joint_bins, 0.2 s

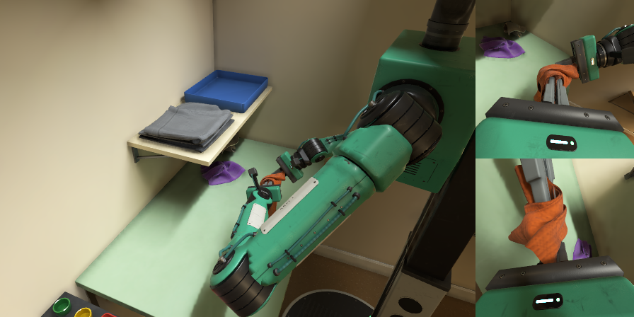R joints 6 32 -54 117 0 -50 149, 447 -47 200, 61 42 -67, 75 -4 66, 7. L joints 33 47 -83 110 110 -5 124, 421 22 237, 26 -90 -34, -90 -35 25, 3. Torso joints 920. Base. Camera 63 836 953, 43 -71 -56, -85 -53 2

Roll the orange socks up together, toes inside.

130 126 125 128 126 125 130 11 127 128 129 128 128 128 128 8 128 128 128 128
